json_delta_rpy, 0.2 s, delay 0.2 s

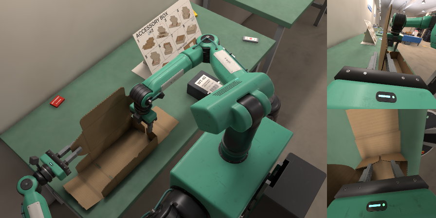R 470 -74 932, 1 0 -100, -100 3 -1, 55. L 565 206 1016, -1 -100 0, -100 1 -2, 25. Base. Camera -56 426 2017, 38 -46 -80, -77 -64 0

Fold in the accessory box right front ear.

{"right": {"grip": 0.51}, "left": {"position": {"x": 3.6, "y": 19.4, "z": -10.7}, "rotation": {"roll": 4.3, "pitch": 10.1, "yaw": 4.0}, "grip": 0.16}}
